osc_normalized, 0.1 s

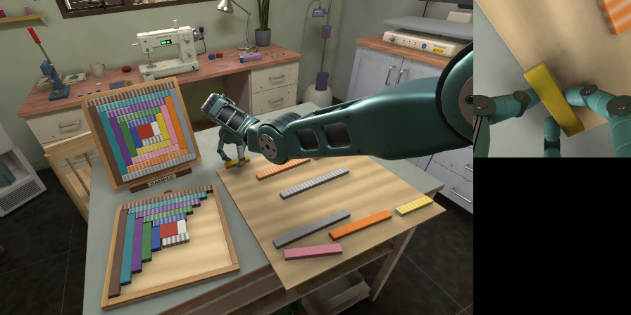R 643 -99 35, 1 0 -100, -23 97 0, 31, tips 0 -23 152, 22 12 152, -20 12 152. Base. Camera 73 330 583, 64 -48 -60, -64 -76 -7

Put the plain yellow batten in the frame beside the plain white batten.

[-0.027, 0.044, 0.023, 0.000, -0.001, 0.062, 0.78, 0.000, 0.000, 0.000, 0.000, 0.000, 0.000, 0.000, 0.000, 0.000, 0.000, 0.000, 0.000]
